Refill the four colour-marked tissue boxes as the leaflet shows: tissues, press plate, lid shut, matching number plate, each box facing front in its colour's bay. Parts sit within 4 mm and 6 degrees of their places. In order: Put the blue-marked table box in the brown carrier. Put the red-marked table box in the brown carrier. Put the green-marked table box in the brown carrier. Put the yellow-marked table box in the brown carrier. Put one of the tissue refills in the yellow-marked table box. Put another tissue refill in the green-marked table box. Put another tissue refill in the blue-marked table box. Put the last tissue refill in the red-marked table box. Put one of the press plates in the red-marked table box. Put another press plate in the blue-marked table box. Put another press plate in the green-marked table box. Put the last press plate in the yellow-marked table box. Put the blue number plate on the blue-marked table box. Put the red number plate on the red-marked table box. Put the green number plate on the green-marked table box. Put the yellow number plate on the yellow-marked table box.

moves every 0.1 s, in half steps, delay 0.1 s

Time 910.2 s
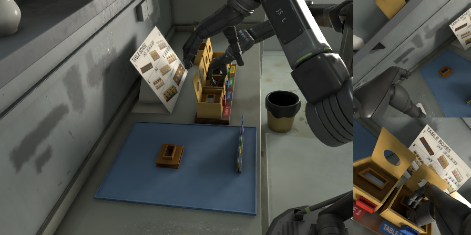C534 R528677576496600501402496520011t514534624i524560625m506560625r490541561l478540554e625618604 L514582424500600500598500478096t515512623i521394624m504394625r487393622l472396602e563583362

R503488500r500500502l500501503
R503494500r500500502l500500502
Rr500500502
Rr500500502
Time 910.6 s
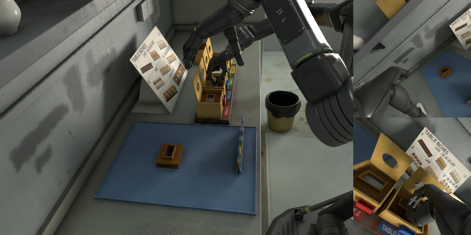C534 R528674576496600501402496520012t515534624i523561625m507560625r490541563l478540559e625617604 L514582424500600500598500478096t515512623i521394624m504394625r487393622l472396602e563583362

hold
R501498498t500499500r500499501
R501482498
R501466496
R497468480
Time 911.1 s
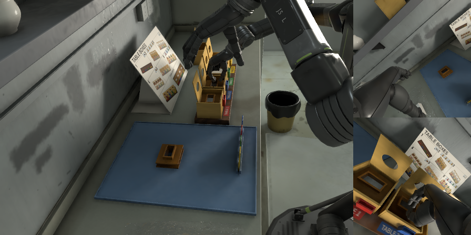C534 R528672576496600501402496520012t514533624i523561625m507560625r490540566l478539559e625616604 L514582424500600500598500478096t515512623i521394624m504394625r487393622l472396602e563583362

R493480458e476494495
R487488429e459504488
R482496408e444514479
R477500398e432518471
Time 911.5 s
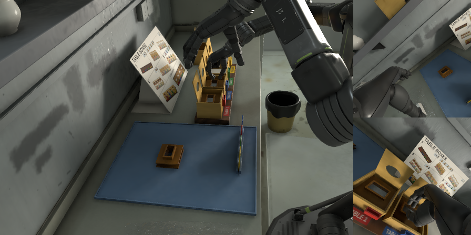C534 R526667568496600501402496520013t514533624i523561625m507560625r490540566l478539559e620616603 L514582425500600500598500478096t515512623i521394624m504394625r487393622l472396602e563583362

R477500395e427518465
R477502395e424518458
R476504396500498500500e425518451
R472504399e425518444
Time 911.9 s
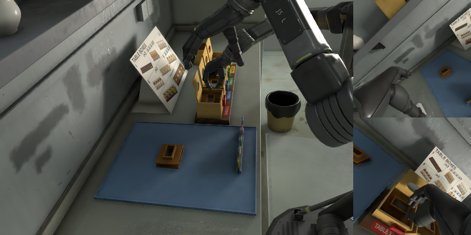C534 R521667545496600501402496520013t514533624i523561625m507560625r490540566l478539559e604620595 L514583424500600500598500478096t515512623i521394624m504394625r487393622l472396602e563583362

R470506397e425516436
R465510401499500502500e429514432
R460512402
R452516409
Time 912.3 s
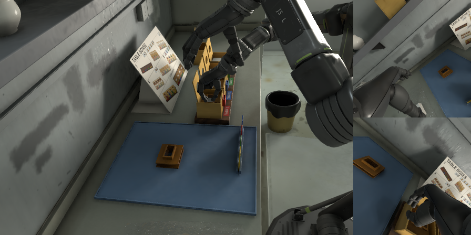C534 R514668522496600501402496519013t514533624i523561625m507560625r490540566l478539559e588624581 L514582424500600500598500478096t515512623i521394624m504394625r487393622l472396602e563583362

R444520413
R438524419500498503500
R434528423e454502410
R432530427e459498406
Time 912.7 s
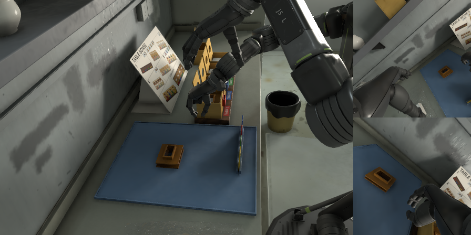C534 R502672503496600501402496518013t514533624i523561625m507560625r490540566l478539559e576627562 L514582424500600500598500478096t515512623i521394624m504394625r487393622l472396602e563583362

R430528425e464500396
R433528425e472498389
R441526428e476482389
R452520441e484478402
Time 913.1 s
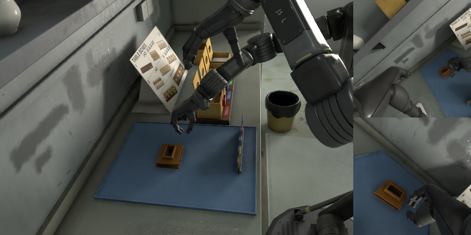C534 R487678486496600501402496518013t514533624i523561625m507560625r490540566l478539559e568627539 L514582424500600500598500478096t515512623i521394624m504394625r487393622l472396602e563583362

R463514456e493484417
R479510475
R489504487
R497504498
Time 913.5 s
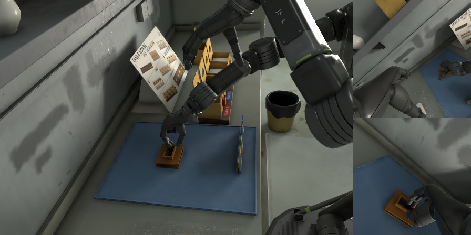C534 R479682475496600501402495518013t514533624i523561625m507560625r490540566l478539559e566623521 L514582424500600500598500478096t515512623i521394624m504394625r487393622l472396602e562583362

R502502501499500502500
hold
hold
hold
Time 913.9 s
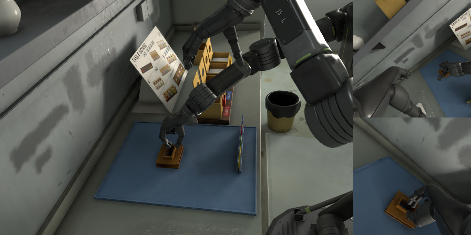C534 R478682474495600501402495518013t514533624i523561625m507560625r490540566l478539559e566624519 L514582424500600500598500478096t515512623i521394624m504394625r487393622l472396602e562583362

hold
R502500504
hold
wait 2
R500514503
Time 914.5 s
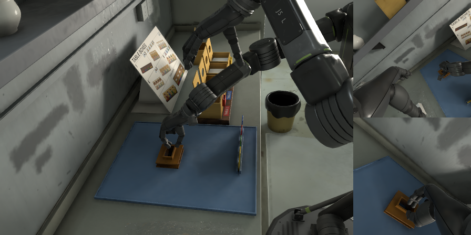C534 R478682474495600501402495518013t514533624i523561625m507560625r490540566l478539559e566624520 L514583424500600500598500478096t515512623i521394624m504394625r487393622l472396602e562583362

R499528504
R502532504
R503528502
R502520501
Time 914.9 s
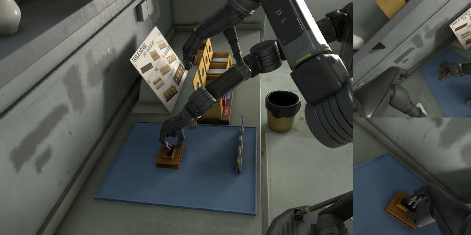C534 R478686475495600501402495518013t514533624i523561625m507560625r490540566l478539559e567626518 L514583424500600500598500478096t515512623i521394624m504394625r487393622l472396602e562583362

R502514501
hold
hold
Rt501501500i500499500m500498500
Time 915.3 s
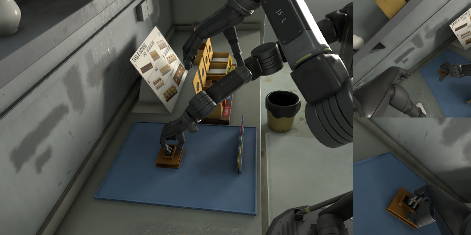C534 R478689475495600501402495518012t514533624i523561625m507559625r490540566l478539559e568627516 L514582424500600500598500478096t515512623i521394624m504394625r487393622l472396602e562583362

Rt501504500i500496500m500496500
hold
Rt500503500i500496500m500495500
Rt500503500i500496500m500496500
Rt500501500i500496500m500495500
